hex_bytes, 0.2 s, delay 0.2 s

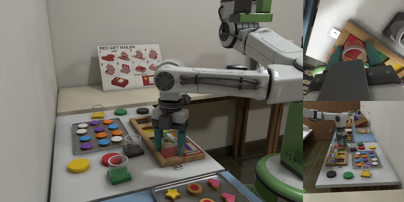R 51 341 626, 0 100 0, -90 0 44, 59. Base. Camera 372, 0 30 96, 100 1 0

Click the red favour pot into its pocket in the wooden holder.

8047FE70C8008008005FF800800800
